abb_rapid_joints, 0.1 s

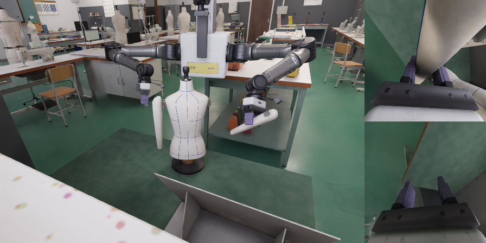R joints 101 60 -111 129 71 -73 -48, 443 -260 214, 28 -1 -96, 82 52 23, 53. L joints 108 57 -124 108 -121 50 114, 589 330 224, 58 1 -82, 61 -67 42, 37. Torso joints 265. Base. Camera 1426 279 647, -85 -27 -46, -29 96 -3
T_ROB_R: MoveAbsJ [100.5,59.8,-110.7,129.4,70.7,-73.2,-48.2], vmax, fine, tool0;
T_ROB_R: g_MoveTo 53.2;
T_ROB_L: MoveAbsJ [108.2,56.6,-123.9,108.2,-120.6,50.2,114.2], vmax, fine, tool0;
T_ROB_L: g_MoveTo 37.4;
Set_torso [264.7];
Set_base [0.0,0.0,0.0];

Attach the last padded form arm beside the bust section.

T_ROB_R: MoveAbsJ [100.5,59.8,-110.7,129.3,70.6,-73.2,-48.2], vmax, fine, tool0;
T_ROB_L: MoveAbsJ [109.4,54.2,-123.5,117.1,-139.2,60.6,121.3], vmax, fine, tool0;
T_ROB_L: g_MoveTo 0.1;
